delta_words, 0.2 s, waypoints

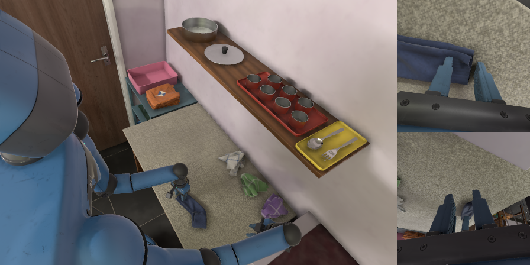R 306 1011 337, -34 88 32, -42 16 -89, 29. L -13 1128 554, 3 100 -3, -73 5 69, 37. Base. Camera 1147, 5 75 66, 100 -7 0

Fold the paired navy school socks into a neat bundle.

R right 1 up 1 near 1 tipaway 0 L right 2 down 4 near 2 tipaway 0 close 13 B500499500
